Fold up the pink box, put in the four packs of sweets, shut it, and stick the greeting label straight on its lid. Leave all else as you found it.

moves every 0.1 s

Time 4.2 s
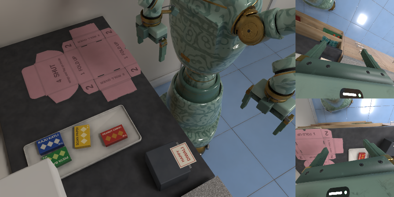C554 R505664424500600499562500422110e471611487 L589670353500600501563500422110e646599396

hold
R501498501 L500498501
R501493501e503492502 L501493501e500492502
R501487501e505484503 L501487501e500485502
R501481501e507479504 L501481501e500480501
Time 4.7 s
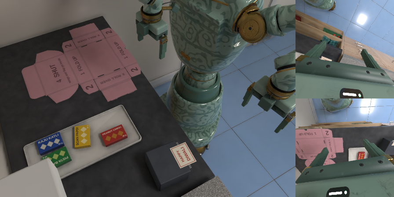C554 R506660424500600499562500422110e472607488 L589667353500600500563500422110e645595396

R501478501e507477504 L501478501e500478502
R500475501e508476505 L500476501e500477503
R500478501499500501500e506479504 L500478501e501479502
R500480500e506480503 L500480500e502480500
R500480500500500500500e506480502 L500480500500500501500e502480500
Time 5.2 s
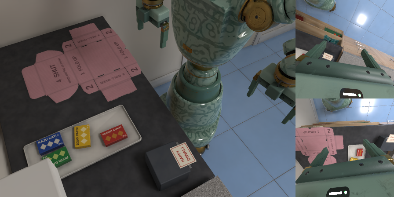C554 R506648424499600498562500422110e476595490 L590654354500600501563500422110e645583397

R500480500e506479502 L500480500e502480500
R500480500e506479503 L500479501e501480500
R500481501e505480502 L500480501e500480499
R500480501e505480502 L500481500e500480499
R500479500e505480502 L500480500e500480499
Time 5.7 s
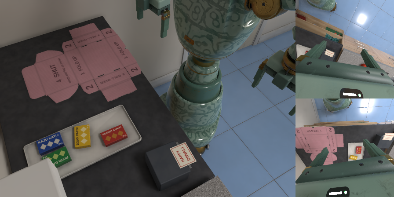C554 R506637424499600499562500422110e479583491 L590643354500600501563501422110e646572397

R500480500e505480502 L500479500e500480499
R500480500e505480502 L500480500e500480499
R500480501e505479502 L500480501e500480499
R500480501e504479502 L500479501e500480499
R500480500e504480501 L500479500e500480499
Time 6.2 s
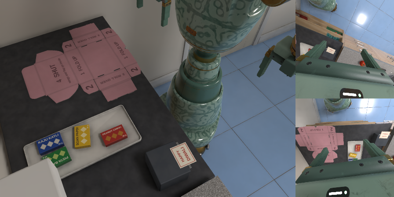C554 R506625424499600499562500422110e482572492 L589630354500600501563501422110e646561396

R500480500e504480501 L500480500e499480499
R500482500e504481501 L500482500e500481498
R500485500e502483500 L500486500500500499500e500483497
R500490500e501488500 L500490500e500488497
R499497500e501495500 L499496500e500495498
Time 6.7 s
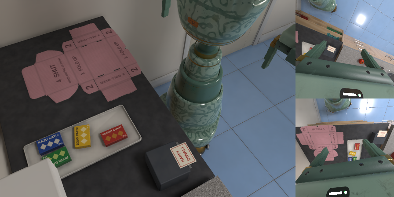C554 R506617424499600499562500422110e483562493 L589623353501600501563500422110e645551395

Le500499500
R500499500
hold
hold
hold
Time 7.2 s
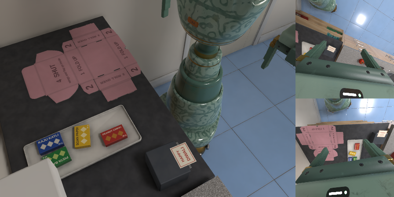C554 R506617424499600499562500422110e483562493 L589623353500600501563500422110e645551395

R502499500500500499500
R506500500499499496500
R512500500497497493500
R518498499495495490500e491507505
R524497499493495486500e490507506
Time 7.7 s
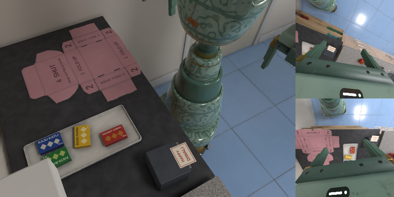C554 R512617423512599494566487426110e481564494 L589623353500600501563500422110e645551395

R530494499492494483500e487511508
R535490499490494480500e485515507
R539486498488494477500e483518509
R540481498487495474500e483521509
R540477497487496472500e485524506
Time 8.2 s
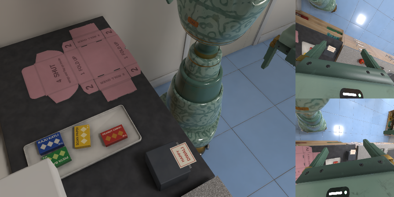C554 R532610422552582477559446440110e473572498 L589623353500600501563500422110e645551395

R539473494486497471500e487527503
R537470490486500470500e489527502
R533469486487502468500e492530498
R526468482488505467500e494533496
R518468478490509467500e496534495
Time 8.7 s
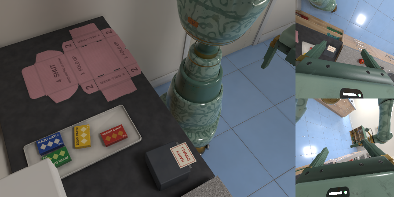C554 R549595416584539462521413456110e468587498 L589623353500600501563500422110e645551395

R510470474492512467500e499537493
R501474470494515467500e501539493
R490479467497519467500e504540492
R479487465500522468500e505541494
R470497465504524469500
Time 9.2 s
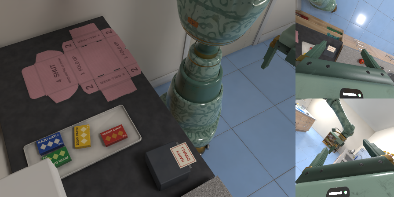C554 R545582397570481431448420470110e469607495 L589623353500600501563500422110e645551395

R464509466508526471500
R459522468512526473500e511540498
R455535473516527475500e513541500
R452548479519527478500e513539503
R449558487522526479500e513537506
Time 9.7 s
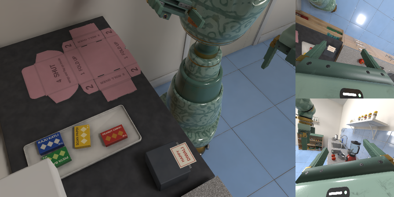C554 R520600382517482403408461491110e474629494 L589623353500600501563500422110e645551395

R447567496525525480500e513536510
R447573506527524481500e512535513
R448578517528523482500e511533517
R450580528529521483500e511531520
R454578537529519484500e510528523
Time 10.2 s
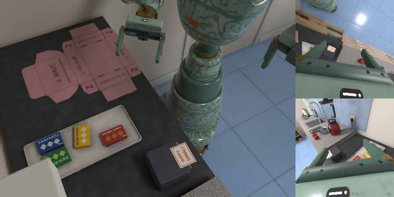C554 R491641391478534408402493520110e480647503 L589623353500600501563500422110e645551395

R460575545528517485500e509525524
R467570549527514486500e509523524
R474563551525512488500e509520523
R480555551523510490500e508517522
R485547549521508491500e507514520
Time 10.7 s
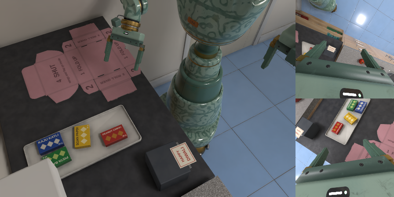C554 R476675418473575440409501541110e485659517 L589623353500600501563500422110e645551395

R490539545518506492500e507511518
R493532539515505493500e506509516
R495525533512503494500e505507512
R497518526510502496500e504505509
R498512518507501497500e503503506
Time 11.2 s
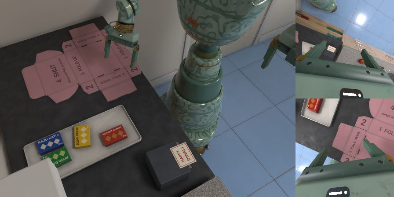C554 R473690436479589460412500548110e488664525 L589623353500600501563500422110e645551395

R499507511504501498500
hold
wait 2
L501500500
L502503500
L505508500501501500500
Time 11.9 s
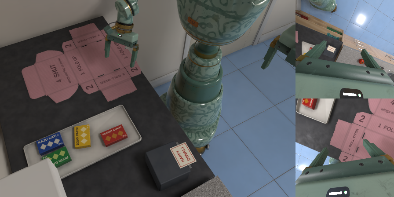C554 R473691437480591463412500548110e488664526 L589623353501600501563500422110e646551395

L509513499502501499500e508513493
L512520499503502498500e511520490
L514527500504503498500e512525488
L514534501504504498500e513530486
L513540504504505498500e512536484
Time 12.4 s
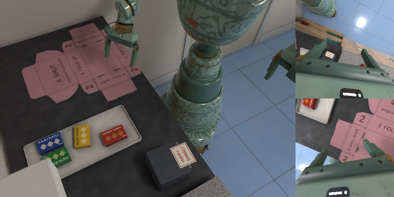C554 R473691437480591463412500548110e488664526 L595635353503600506560503420110e652563389

L510545507505506498500e512543484
L507550510505508497500e509549483
L501554514505510497500e504553483
L494555518505513498500e500556485
L487556523504515499500e495561487
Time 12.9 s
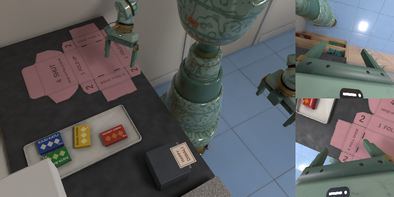C554 R473691437480591463412500548110e488664526 L598666360510598516544510411110e655591380

L479555527503516500500e488563489
L471551531502518501500
L463546534500519502500
L457542538499520504500e469560499
L450534540497521506500e463553501
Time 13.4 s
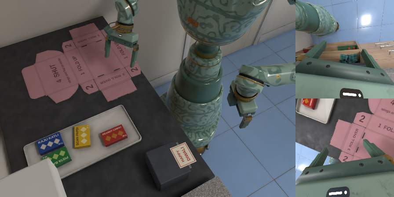C554 R473691437480591463412500548110e488664526 L580694377514598514509513401110e644626377

L446526542496521507500
L444518543495520508500
L444510544494519510500
L446503543493518511500
L449497542493516511500
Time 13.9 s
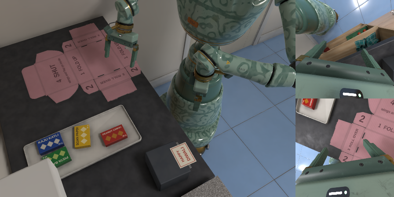C554 R473691437480591463412500548110e488664526 L552703399503600502473502404110e619649382

L453492540494514511500
L459489537495513511500
L465488533495511510500
L472488528496509509500
L478488522497507508500e482508513
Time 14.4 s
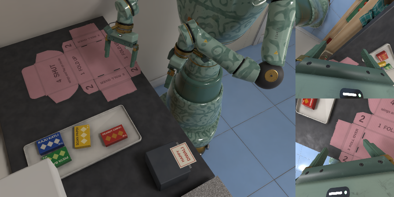C554 R473691437480591463412500548110e488664526 L529698419483598492451484414110e600658389

L485491516498504506500
L492495510498502503500
L497498504499501501500
hold
hold
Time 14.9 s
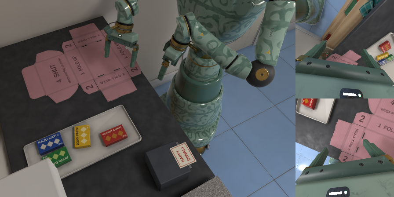C554 R473691437480591463412500548110e488664526 L523695425475596490447478418110e596659392

hold
hold
B502501495
B505503483
B509506470
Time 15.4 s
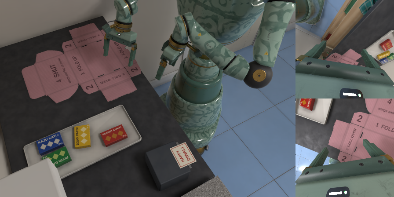C554 R470691440478591463414500551110e489664527 L520694426475596491445478420110e593659391

B513508457
B516510447
B519511438
B521512432
B522513428
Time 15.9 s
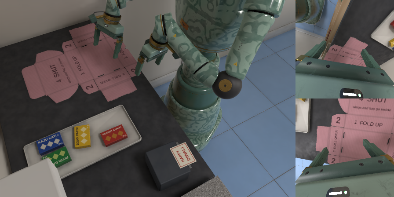C554 R455691455471591469428500569110e493664536 L501695430473596497428478434110e566659380

B523513427
B522513428
B521512433
B519511440
B516509449
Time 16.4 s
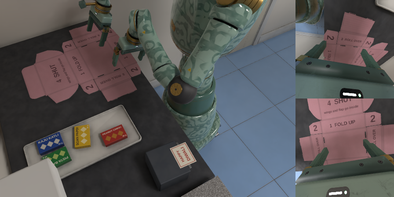C554 R443691476464591478448500585110e500664545 L481695440474596504414478455110e530659375

B512507460
B508505473
B504503486
hold
L501499500
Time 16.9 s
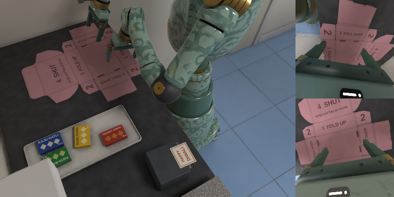C554 R441691482462591480454500589110e504664547 L476695444474596506411478461110e518659376

hold
hold
R498503499500500500492 L501500501500500500460
R490519495 L505503505499501498460
R481536490 L509506510499502497460
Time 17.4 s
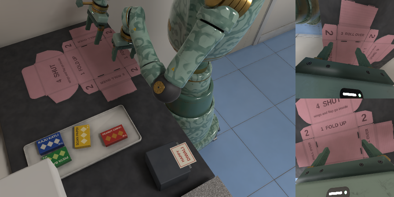C554 R438697481463591480454500589102e503664546 L477695445476597505410479462070e518660377

R477544487500499500500 L510508513499502497473
R477543488 L511508513499502496500
R486534493 L512508512499501496500
R496523498 L511508512499501496500
R501515500500500501500 L511507513499502496500
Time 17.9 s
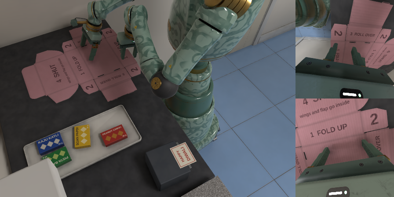C554 R430715477463591480453500588102e501664539 L483700452483598504407485465044e517662383

R501511500 L512507513499502496500
R500509499 L511508512499502496500
R501509500 L510508512499502497500
R501510500 L509508512499502496500
R500510500500501499500 L508509512499502496500
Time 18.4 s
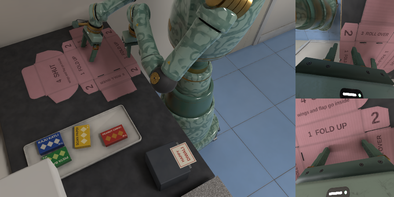C554 R430717477461590480453499589102e502664538 L489704459490599502405491469044e516664389

R496510498500505499500 L506510513500502496500
R491510497500510499500 L503511513500502496500
R488510496500513499500 L498512513499502496500
R487510496500514499500 L495512512499502496500
R488510497500513499500 L495512512500502496500
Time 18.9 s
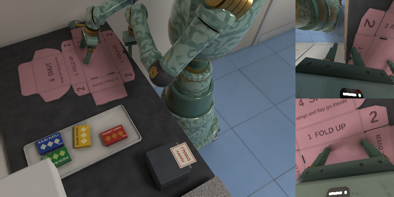C554 R426717475459590488471500596102e500663532 L490711466497600500404497473044e515666397

R488510497500512499500 L495512511500502496500
R492510498500508499500 L496512507
L496512502
L498512500
R498510501500501500500 L499512500
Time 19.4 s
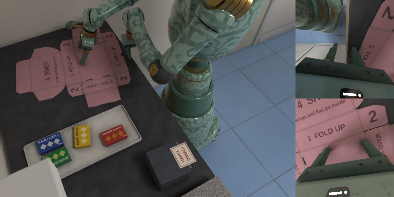C554 R423717474458591492479500598102e498662527 L489718469500600500403500474044e516667401

L499511500
L499509500e506504502
L498505500
hold
L499505500
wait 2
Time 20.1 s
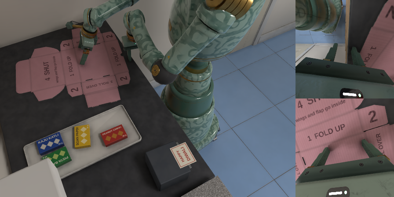C554 R423717474458590492479500598102e499662527 L489720469499600500403499474044e517668402

R499511501 L490503500501498499500
R498512501 L481501499501497499500
L479501498501498499500
L485501498
L492501498500500500500
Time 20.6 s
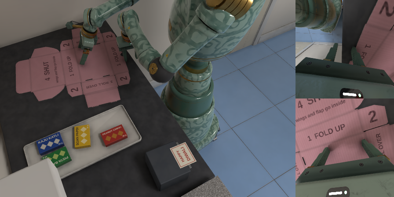C554 R423717474458590492479500598102e498662527 L484720469501600500404501471043e515666403

L493499499
L494496499
L494491499
R501513502 L494486499
L492483498
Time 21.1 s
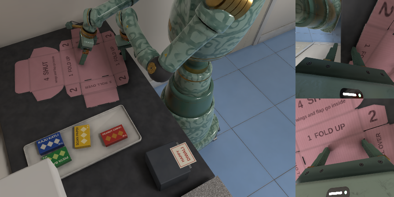C554 R423717474457590491480500598102e498662527 L483716468501600500404501471044e514665403

L489482498
L487482497
L485482494
L486486491
L487489487
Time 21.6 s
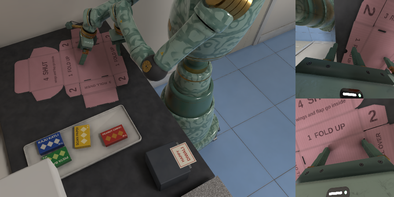C554 R422717474457590491480500598102e498662527 L478708466500600500404500471044e509661401

L486491484
L481496478
L477501474
L476505475
L476509479
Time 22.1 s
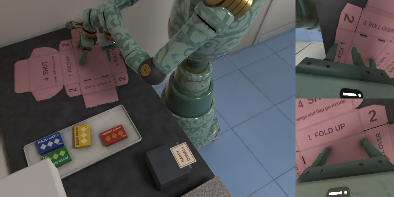C554 R422717474457590491480500598102e498662527 L467706454500600500404500471044e507658394

L477514486
L479518492
L484519496500500501500
L490517497
L495511499
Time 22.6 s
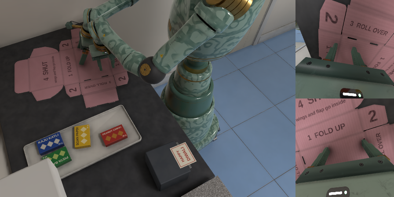C554 R422717474457590491480500598102e498662527 L458715449500600500404500471044e507659395

hold
hold
L501498501
L512486502e504503495
L524474503
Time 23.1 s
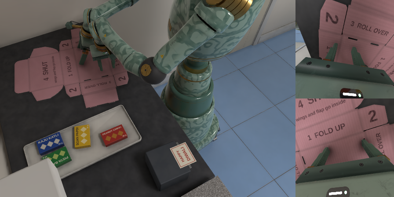C554 R422717474457590491480500598102e498662527 L459715449500600500404500471044e508659394

L532477503
L535486502
L535494499
L531499496
L518502497500500498500
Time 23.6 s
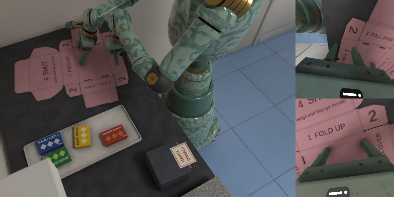C554 R422717474457590491480500598102e498662527 L476706450499600500404499471044e513661386

hold
L500501500
hold
hold
hold
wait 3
